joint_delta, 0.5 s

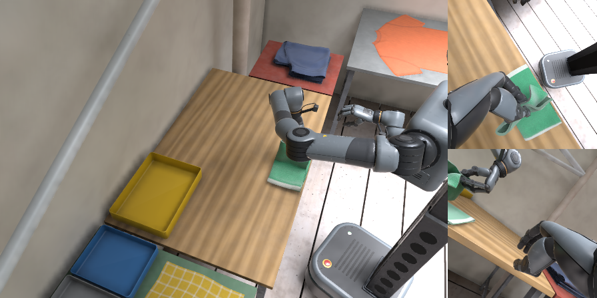R joints -40 24 -16 120 -32 3 42, 418 -212 78, 62 18 -77, 73 23 64, 23, tips 17 27 124, 25 67 124, 6 67 125, -14 67 121. L joints 71 42 -79 76 -89 87 162, 471 105 126, -43 60 -68, -19 67 71, 1, tips 17 -33 125, 24 -51 125, 6 -50 124, -13 -48 121. Torso joints 711. Base. Camera 31 1042 1234, 45 -49 -75, -74 -67 0

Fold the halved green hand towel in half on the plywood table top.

R500500500500500499500501t500500500i500500500m500500500r500500500 L493617522618508494505499t504466486i498518492m500508496r500500500 B500500500
